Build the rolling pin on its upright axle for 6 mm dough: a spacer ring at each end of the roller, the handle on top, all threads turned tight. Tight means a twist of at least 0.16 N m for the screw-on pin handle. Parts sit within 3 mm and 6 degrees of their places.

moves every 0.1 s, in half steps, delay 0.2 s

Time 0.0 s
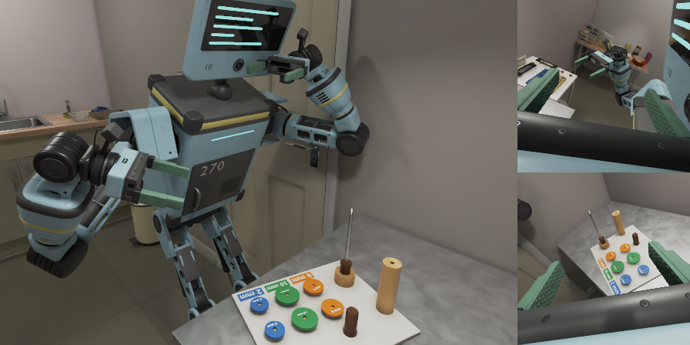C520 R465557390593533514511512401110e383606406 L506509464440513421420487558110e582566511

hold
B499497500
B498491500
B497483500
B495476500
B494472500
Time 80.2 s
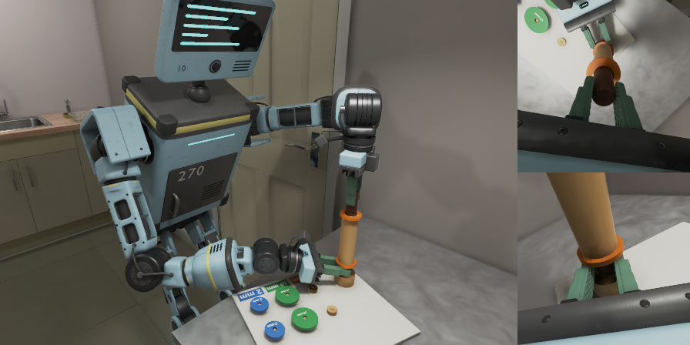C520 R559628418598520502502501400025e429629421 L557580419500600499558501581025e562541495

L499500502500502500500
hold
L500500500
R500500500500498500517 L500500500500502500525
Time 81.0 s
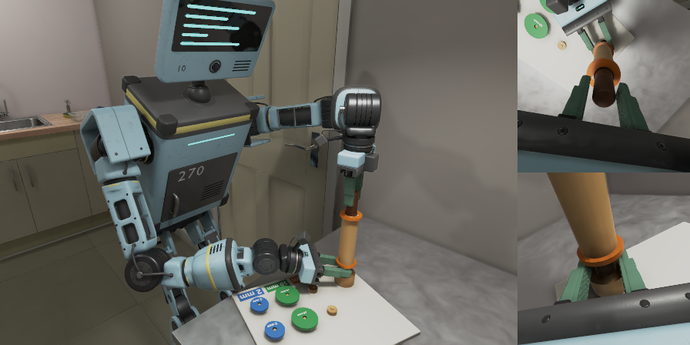C520 R559628418598519503503501400042e429629419 L557580419500600499561501579049e562541495

R484500500 L500488500
R468498501 L500470500e493476496
R445492497501500503500 L498448499
R427484496501500507500 L496432503
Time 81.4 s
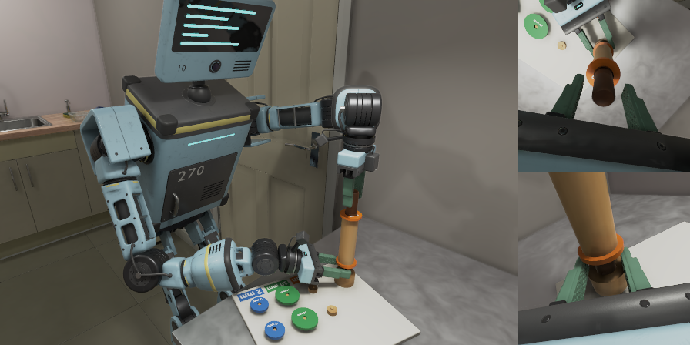C520 R557628418598519503503500400042e425629419 L557578419500600499561501579050e561539495

R424476497499500518500e462506495 L490432518e491452509
R435464498498500524500e467494473 L485436531e498448524
R454468497500500521500e483486468 L487454532e502458526
R471480498499500513500 L489474524e500466521
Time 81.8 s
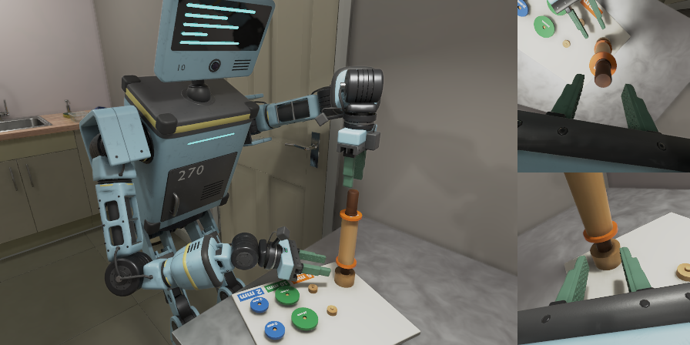C520 R541624418596529503503501400042e414630416 L555564421500600499561501579050e560529497

R488490498501500507500 L494490511
R496496498 L498498504
hold
hold
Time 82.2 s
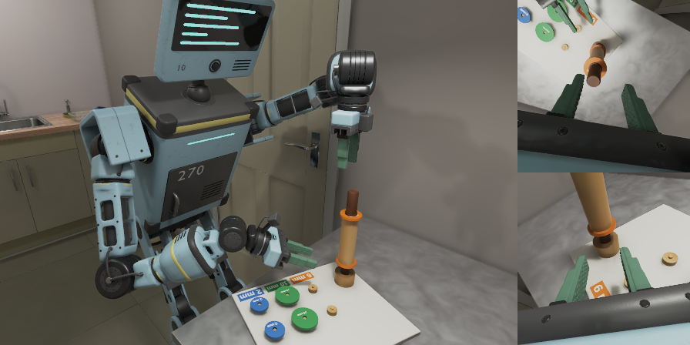C520 R536620417593537503503501400042e413629414 L553559426500600499561501579050e560524500

hold
hold
hold
hold
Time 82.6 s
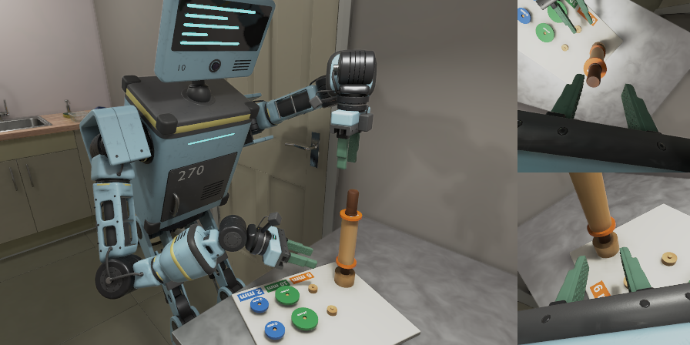C520 R536620417593537503503501400042e413629414 L553559426500600499561501579050e560524500

hold
hold
hold
hold
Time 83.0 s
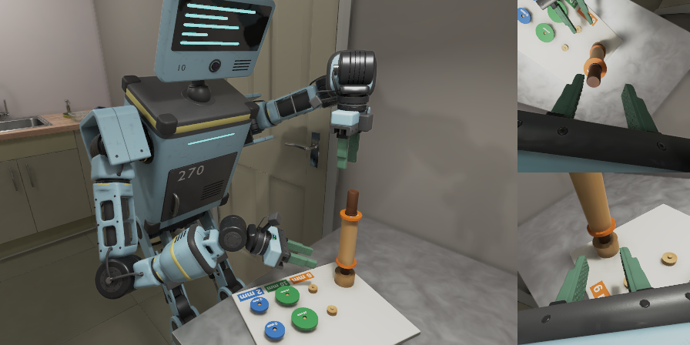C520 R536620417593537503503501400042e413629414 L553559426500600499561501579050e560524500

done
